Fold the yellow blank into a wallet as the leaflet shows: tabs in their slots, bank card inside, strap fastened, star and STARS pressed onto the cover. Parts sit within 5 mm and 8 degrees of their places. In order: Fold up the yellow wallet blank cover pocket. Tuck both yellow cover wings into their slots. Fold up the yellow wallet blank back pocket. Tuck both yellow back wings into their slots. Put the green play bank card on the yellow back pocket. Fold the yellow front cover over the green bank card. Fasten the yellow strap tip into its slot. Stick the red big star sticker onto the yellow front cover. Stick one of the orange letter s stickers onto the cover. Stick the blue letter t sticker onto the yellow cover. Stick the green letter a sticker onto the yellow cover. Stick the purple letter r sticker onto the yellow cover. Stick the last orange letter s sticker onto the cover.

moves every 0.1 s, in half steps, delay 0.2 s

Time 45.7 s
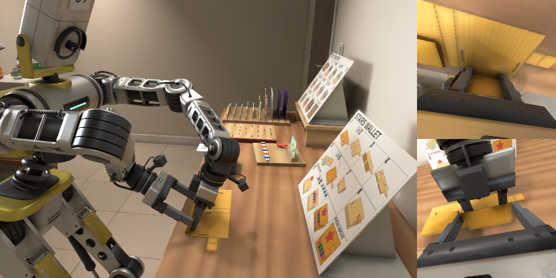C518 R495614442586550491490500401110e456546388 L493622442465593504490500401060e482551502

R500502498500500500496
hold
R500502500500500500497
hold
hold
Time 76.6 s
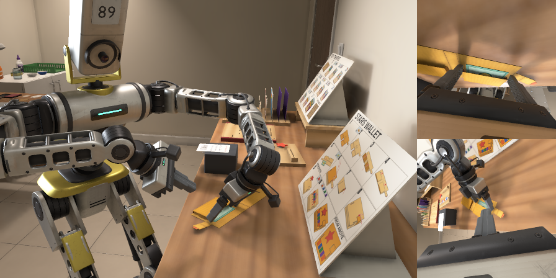C518 R494591427567564539502551414000e390556384 L513621454457584533436498423101e528561505

R543570551500508500500 L525432530501458516500
R541574548500508500500e563518514 L526454546499444520500
R537570536500506500500 L527482550500440522500
R533554525 L527494552500438524500
R527538516500502500500 L527494552500436526500
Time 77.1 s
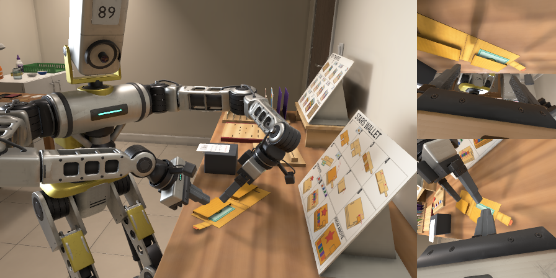C518 R504608439568564535496551414000e405561387 L520607459439578515466491406110e533557522

R515518508 L528496554500436524500
R505506503 L531496553500436524500
L533496553500436524500
L533498551500438524500e473502606
L535510551498438525500
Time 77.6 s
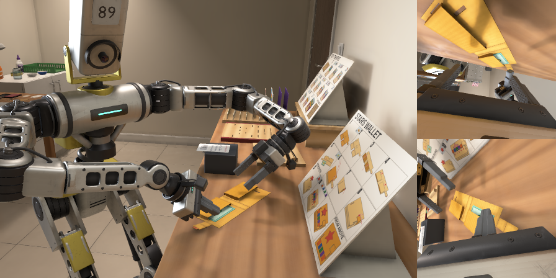C518 R509615443569564534495551414000e410565389 L528606474426561472529491405110e532562554

L535524549500440522500
L529540542501452518500
L521544529500468512500
L511530516499484506500
L503512506
